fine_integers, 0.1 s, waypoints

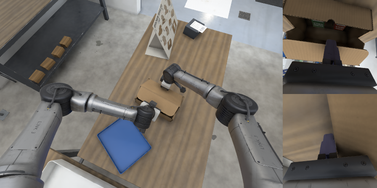R 587 -137 861, -1 0 -100, -88 47 1, 0. L 415 -46 958, 50 -27 -82, 48 88 0, 0. Base. Head 3 68. Camera 217 3 1617, 38 2 -93, 6 -100 0
58692,-13735,86111,16113,-26935,-110,0,41460,-4596,95807,6249,24665,-1943,0,0,0,0,580,11833

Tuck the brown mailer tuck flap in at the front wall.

58567,-13647,85959,16143,-26979,17,29,42588,-5179,94560,6240,24595,-1988,25,-45,20,-4,579,11831
